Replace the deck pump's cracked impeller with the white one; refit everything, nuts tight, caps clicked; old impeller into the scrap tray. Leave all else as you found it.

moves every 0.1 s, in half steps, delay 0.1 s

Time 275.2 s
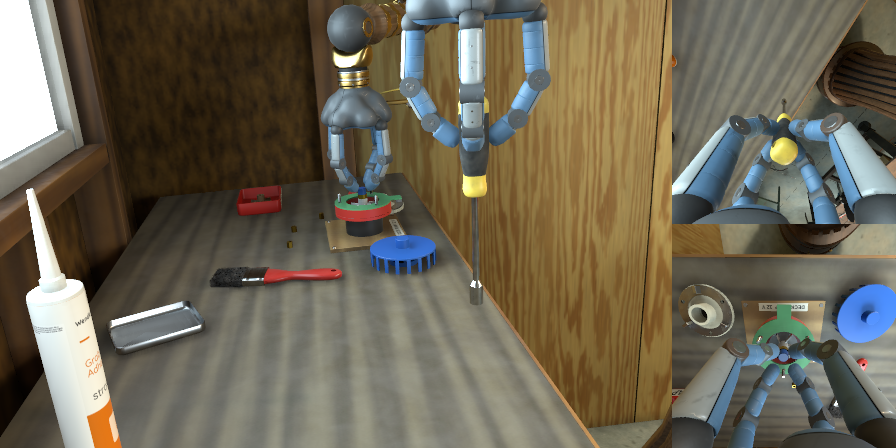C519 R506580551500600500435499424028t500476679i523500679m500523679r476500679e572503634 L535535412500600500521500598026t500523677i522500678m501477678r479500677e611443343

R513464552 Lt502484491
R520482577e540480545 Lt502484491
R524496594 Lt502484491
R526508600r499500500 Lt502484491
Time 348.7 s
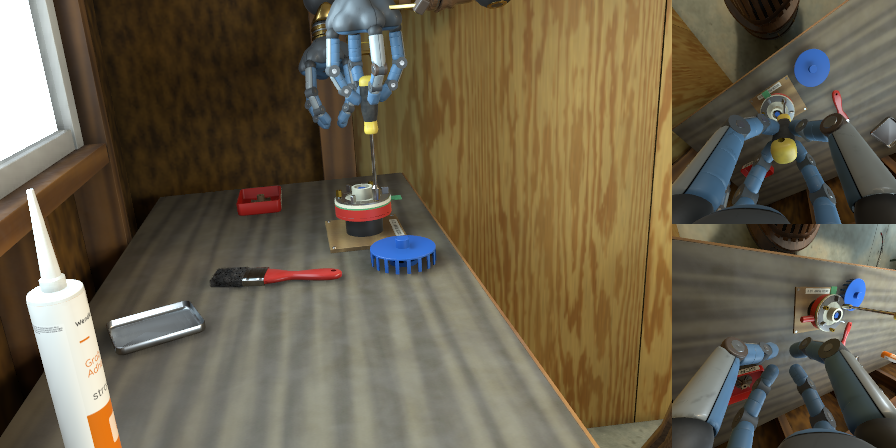C519 R494561604503590457435469430030t500475679i524500679m500525679r475500679e596497653 L513541541500600500520500402027t500523678i523500678m499476678r476500678e554460445

L504498499500596500500
L504496499500594500500e499504508
L503496498500594500500
L503498498501596502500e499502508
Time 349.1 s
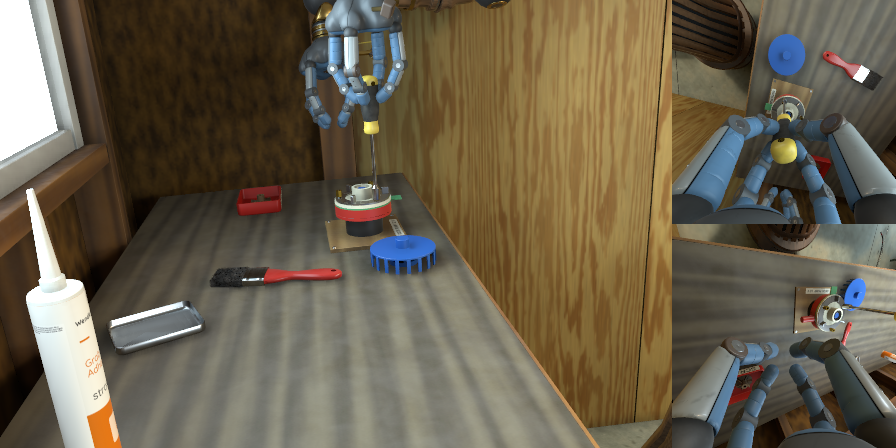C519 R494561604503590457435469430030t500475679i524500679m500525679r475500679e596498653 L513541541500600499442500419027t500523678i523500678m499476678r476500678e554461446

L503498498501596502500
L503496498500594500500e500504510
L503496498500594500500
L503496498500596500500m503521489e500502507
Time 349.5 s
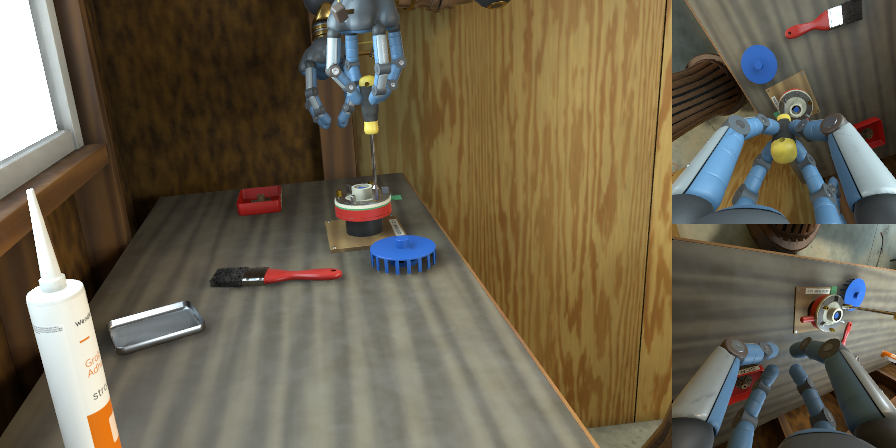C519 R494561603503590457435469430030t500475679i524500679m500525679r475500679e596498653 L513541542500600499402500478027t500523678i523500678m499476678r476500678e554462445

L503498498500596500500
L503498498501596502500e501504504
L505496496501596502500t500488493i482500490m503519490r520500489
L505496496500594500500t500494497i491500496m501509496r509500496e500500510
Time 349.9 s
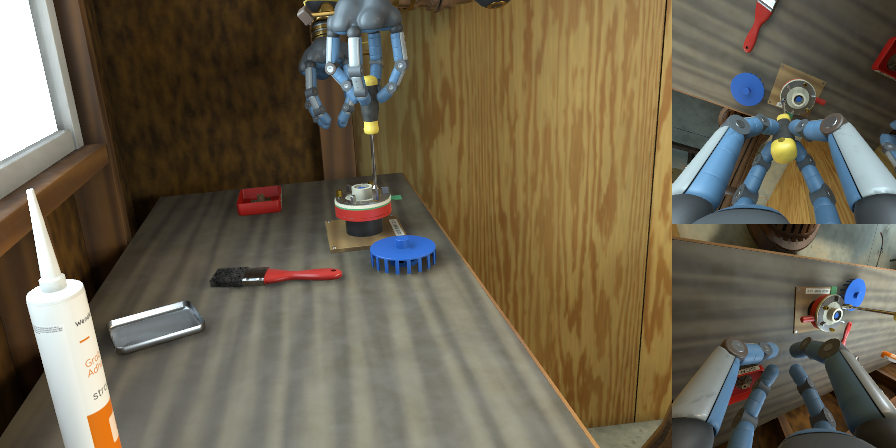C519 R494561604503590457435469430030t500475679i524500679m500525679r475500679e596497653 L513541541499600500413500549027t500523678i523500678m500476678r476500678e554462445

L503498498500592500500t500501500i500499500m499500500r499500500
L502498499500574500500i501500500m500499500
L503498498500536500500t500501500i501500500m500498500r499500500
Lt500502499i502500499m501498499r499500499
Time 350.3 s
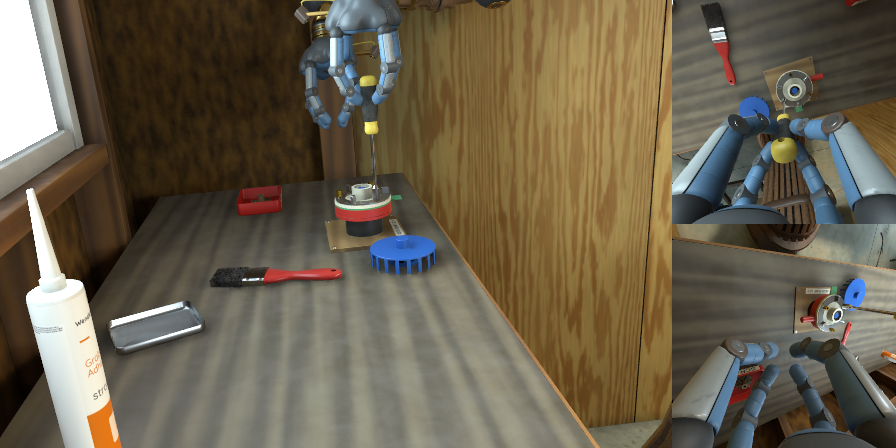C519 R494561604503590457435469430030t500475679i524500679m500525679r475500679e596498653 L513540542500600500449500586031t500525678i525500679m499474678r474500679e554462445

Lt500503499i503500499m501497499r497500499
Lt500503500
Li504500501m500498501r497500501
L504498499500486500500t500502501m500498501r498500501
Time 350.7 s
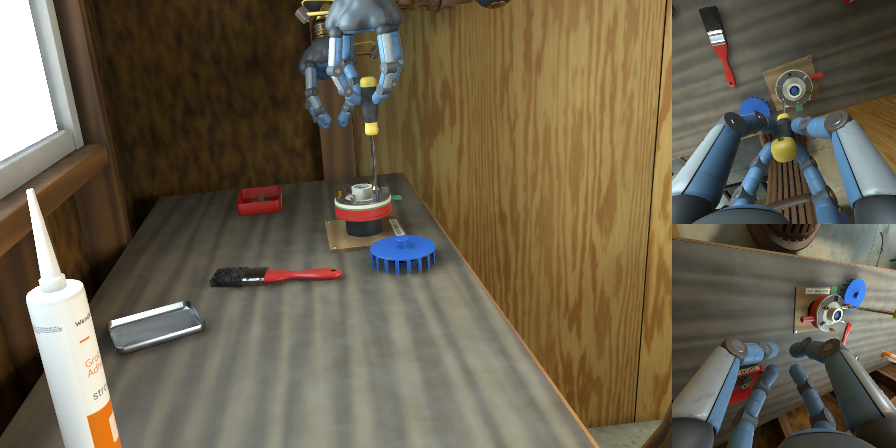C519 R494561604503590457435469430030t500475679i524500679m500525679r475500679e596498653 L513540541500600500448500586037t500528678i528500678m500471678r472500678e554462445

L504498499500450500500t500502501r498500501e501500509
L503498498500420500500i502500500
L503498498500408500500i501500500e500498510
L503498498500406500500
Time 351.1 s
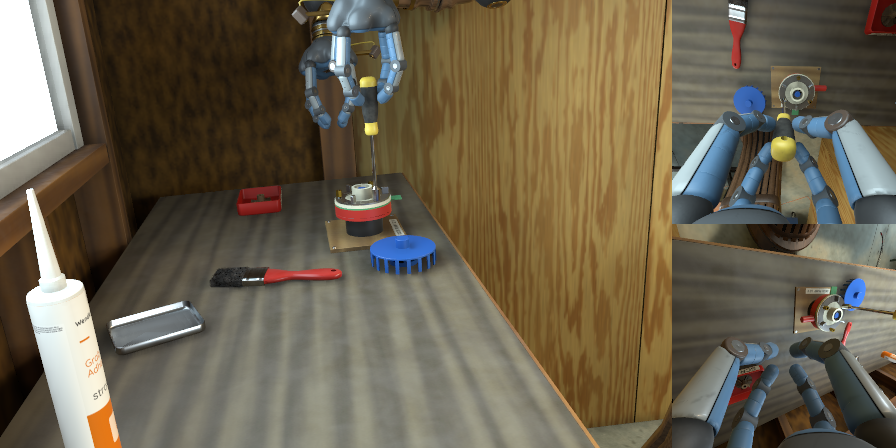C519 R494561604503590457435469430030t500475679i524500679m500525679r475500679e596498653 L513541542500600500413500549040t500530678i530500679m500470678r470500679e554462445

L503496498500406500500e499498513
L503498498500404500500
L503498498498404501500
L503498498500404500500e499502513
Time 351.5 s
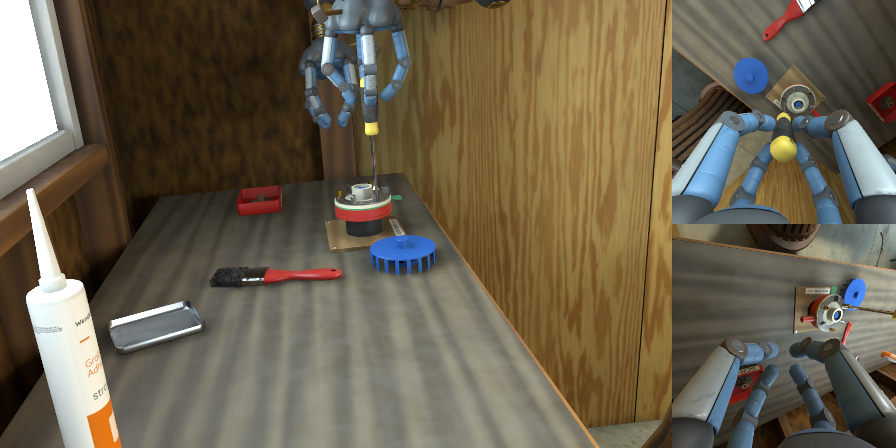C519 R494561604503590457435469430030t500475679i524500679m500525679r475500679e596498653 L513541541500600499403500478040t500530678i530500679m500470678r470500679e554462445

L504498499500404500500
L503498498500406500500e499502513
L503498498500406500500
L503498498500404500500e500500510
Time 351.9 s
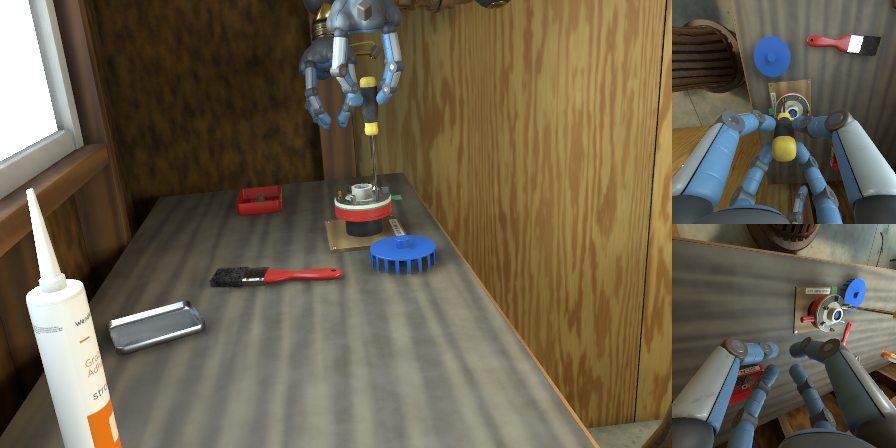C519 R494561604503590457435469430030t500475679i524500679m500525679r475500679e596498653 L513540542500600500442500418040t500530678i530500679m500470678r470500679e554461445

L503498498500404500500
L503496498500406500500e500502510
L503498498500406500500
L503498498500404500500e498500511
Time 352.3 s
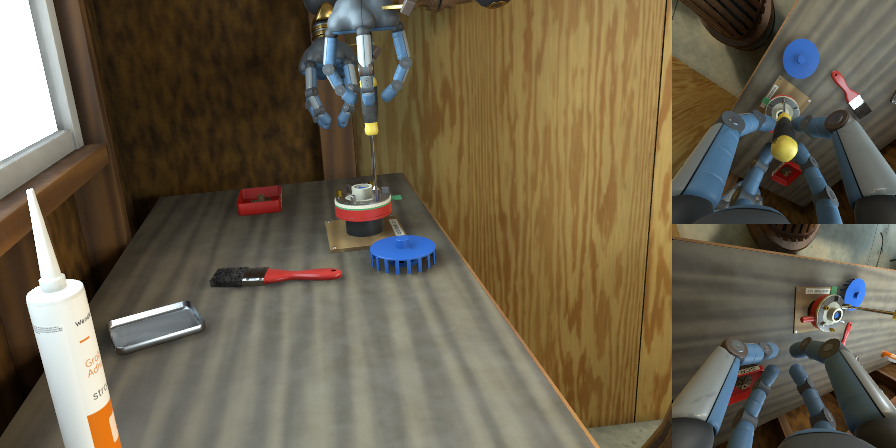C519 R494561604503590457435469430030t500475679i524500679m500525679r475500679e596497653 L513540541500600500511500401040t500530678i530500679m500470678r470500679e554461445

L503500498500404500500
Re489500495 L503498498500404500500e500498510
L503498498500404500500
L503496498500406500500e500500510
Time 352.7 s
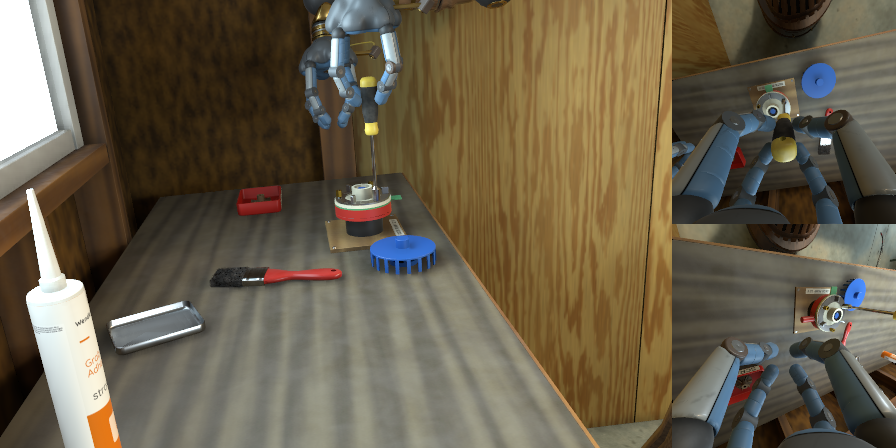C519 R494561603503590457435469430030t500475679i524500679m500525679r475500679e596497653 L513541541501600500575499434040t500530678i530500679m500470678r470500679e554460445

Re492508493 L503498498500406500500
L503498498500406500500e502498506
L503498498500406500500
L502494499501408502500e500498507
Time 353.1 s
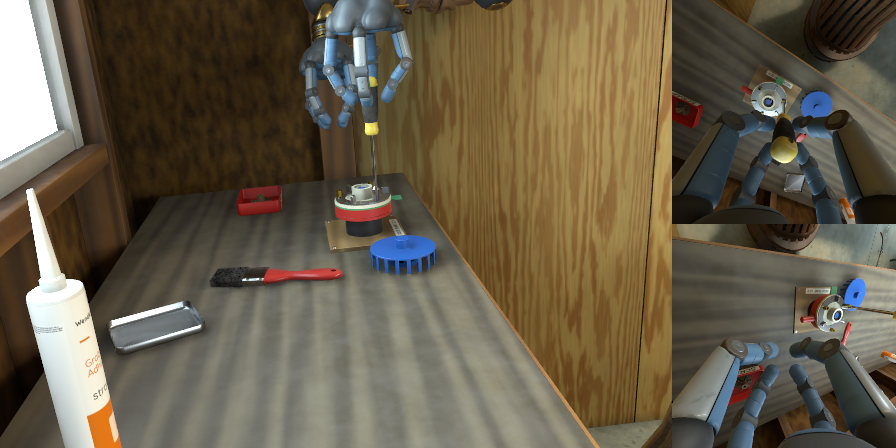C519 R494561604503590457435469430030t500475679i524500679m500525679r475500679e596498653 L512540541501600500600499500040t500530678i530500679m500470678r470500679e554459445

L504500499500410500500
L505498496500408500500e500502510
L505498496500408500500e500496510
L503498498501406502500
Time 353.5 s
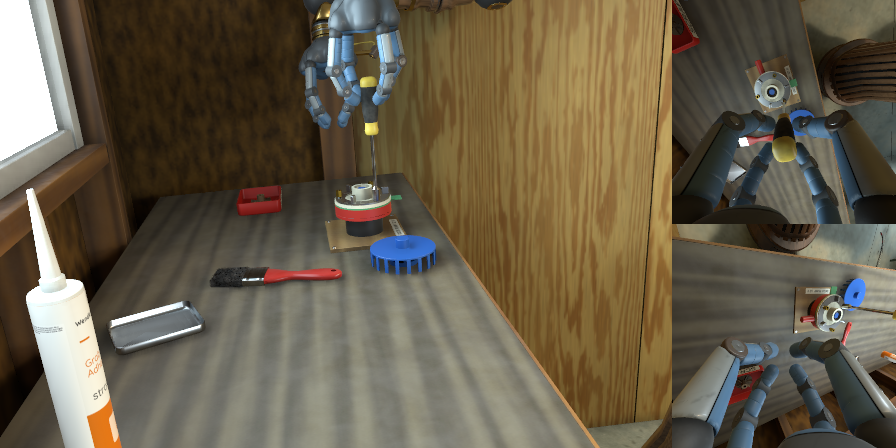C519 R494561604503590457435469430030t500475679i524500679m500525679r475500679e596498652 L513540541500600500576500565040t500530678i530500679m500470678r470500679e554458445

L504500499501406502500t500496500i496500500m500504500r505500500e501500509
L503500498500408500500
L503496498500418500500t500496500i496500500r505500500e501496509
L503494498500452500500t500496500i495500500m500504500r504500500
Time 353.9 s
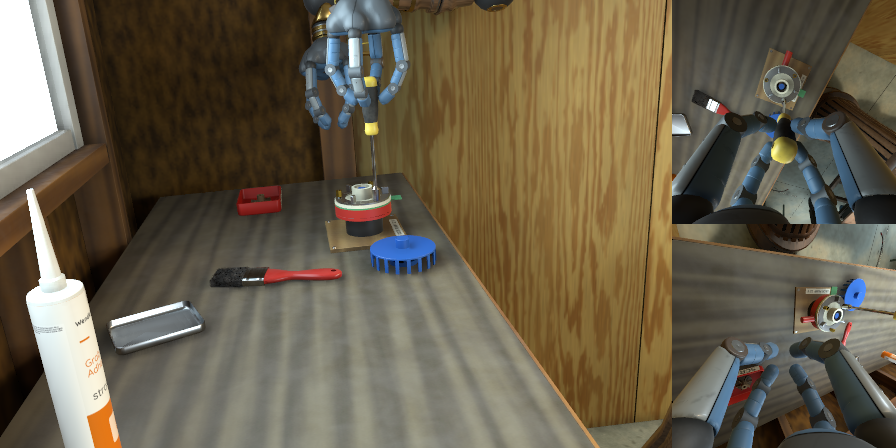C519 R494561604503590457435469430030t500475679i524500679m500525679r475500679e596499653 L512541542500600500518500598033t500526678i527500679m500473678r474500679e554457445

L505498496500494500500t500499499i498500499m500502499r503500498
L505500496500540500500t500494497i490500495m500510496r511500495
L503498498500576500500t500489494i483500491m500517491r518500491e500510510
L502498499500590500500t500486493i481500490m500520489r520500489
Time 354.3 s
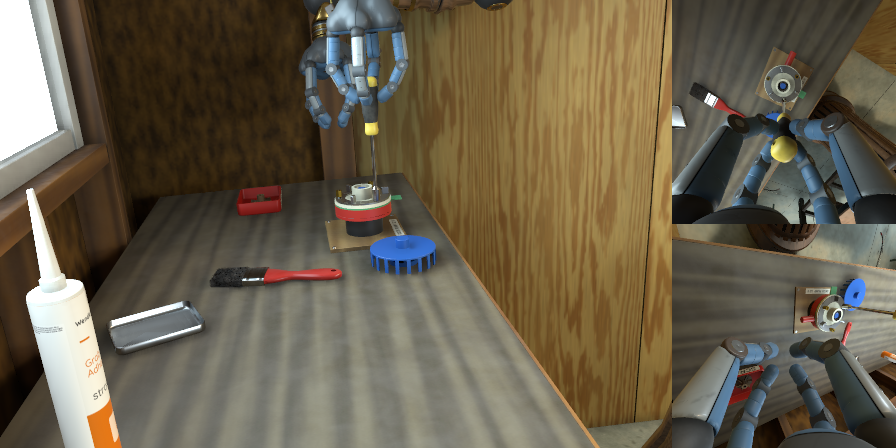C519 R494561604503590457435469430030t500475679i524500679m500525679r475500679e596499653 L513541541500600500532500595028t500524678i523500677m500476678r478500678e554457445

L502496499501592502500t500486493i481500490m500520489r520500489e500508507
L504498499500592500500
L503498498500592500500e501506509
L503496498500592500500
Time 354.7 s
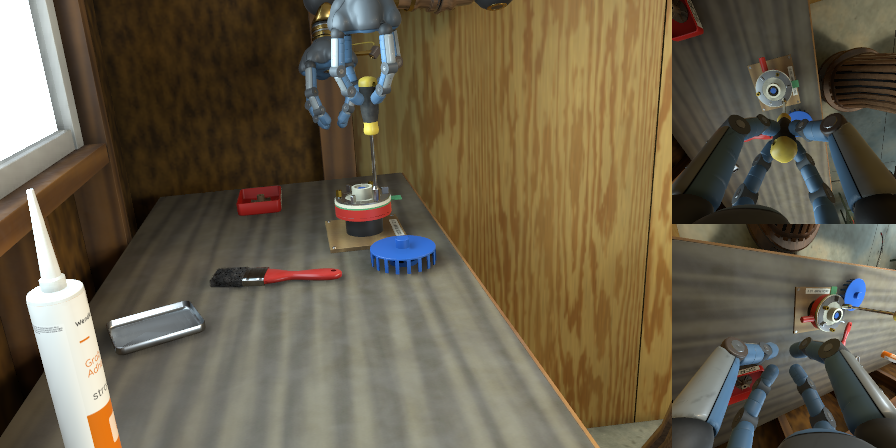C519 R494561604503590457435469430030t500475679i524500679m500525679r475500679e596499653 L513541542500600500590500544026t500523677i522500677m500477677r478500677e554458445

L503496498500592500500e499508513
L503498498500590500500
L503498498500590500500e501506509
L503498498500592500500
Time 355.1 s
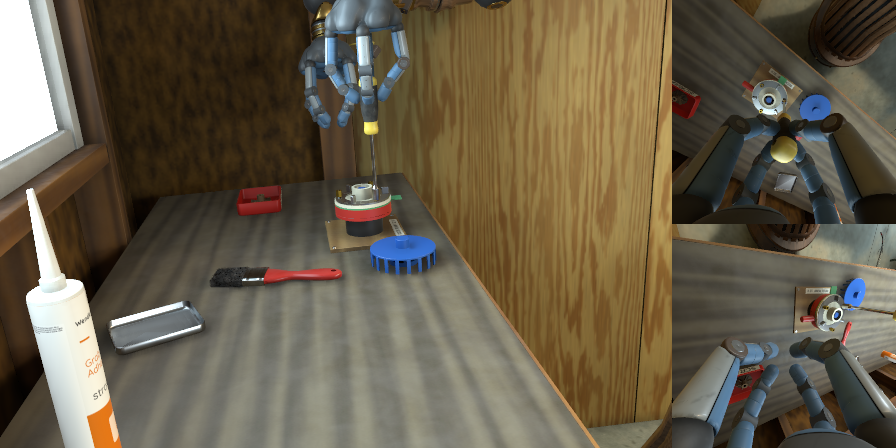C519 R494561603503590457435469430030t500475679i524500679m500525679r475500679e596498652 L513541541501600500597499476026t500523677i522500677m500477677r478500677e554460445

L503496498500594500500e501502512
L504496499500594500500
L503496498501594502500e500506507
L503498498500596500500
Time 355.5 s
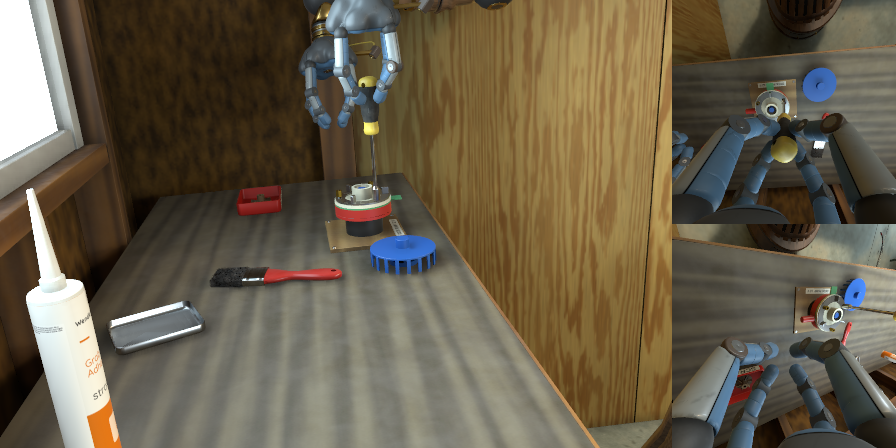C519 R494561604503590457435469430030t500475679i524500679m500525679r475500679e596498653 L513541542500600500557500418026t500523677i522500677m500477677r478500677e554460445

L503498498500596500500e501506512
L504498499500594500500
L503496498500594500500e500504510
L503496498500596500500
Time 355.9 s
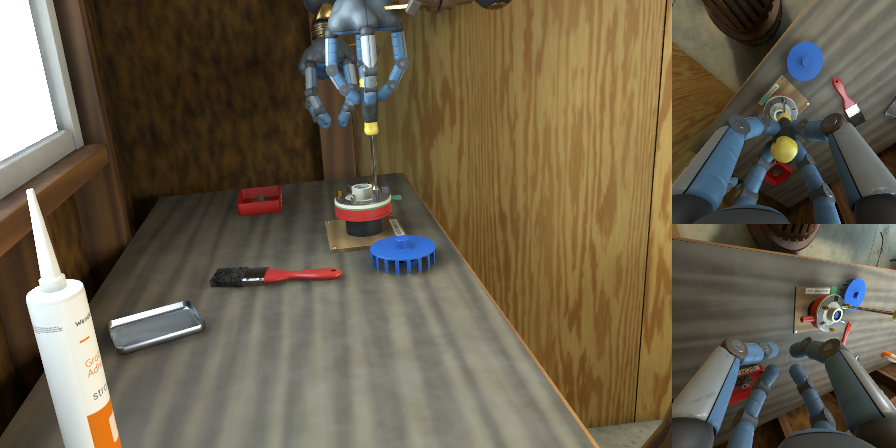C519 R494561604503590457435469430030t500475679i524500679m500525679r475500679e596498653 L513541541501600499487500401026t500523677i522500677m500477677r478500677e554461445

L503498498500596500500i481499489m499520489r519502489e500502510
L503498498500596500500
L503498498501596502500e499504508
L504498499501596502500
